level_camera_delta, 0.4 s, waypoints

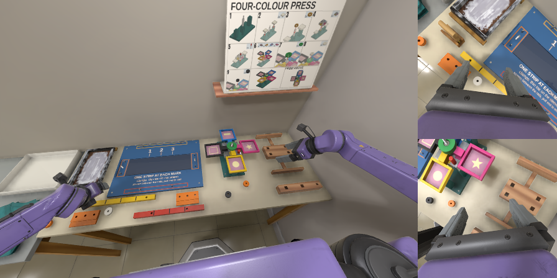R 361 546 388, -39 85 37, 69 0 73, 94. L -477 586 214, -34 85 42, 78 0 62, 77. Base. Head -8 49. Camera 1538, 0 75 66, 100 0 0

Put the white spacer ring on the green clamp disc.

R500500500 L508555467510556505483 B500500500
